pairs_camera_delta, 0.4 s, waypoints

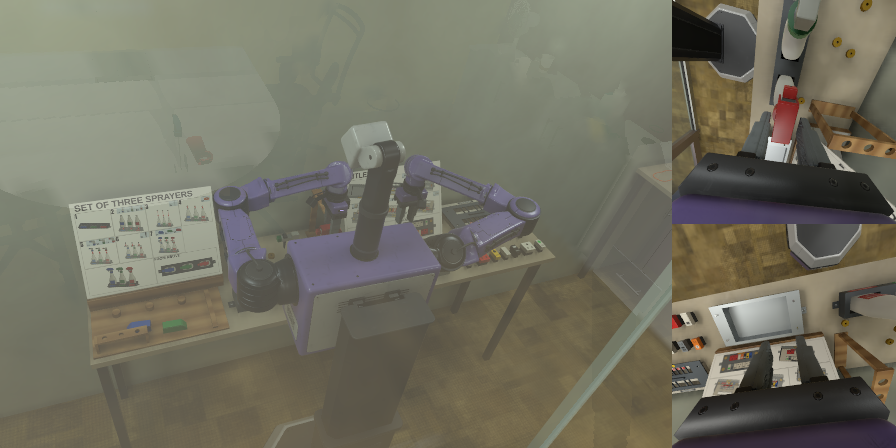R 230 -19 1737, -12 75 65, -92 16 -36, 34. L -15 10 1662, -12 75 65, -37 -64 68, 38. Base. Camera 1361, 12 -75 -65

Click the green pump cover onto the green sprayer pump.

R: position x=+0 y=+0 z=-2 rotation rx=+0.1 ry=+0.0 rz=+0.0 | L: position x=+1 y=-1 z=-1 | base forward=+0 left=+0 turn_left=+0.0
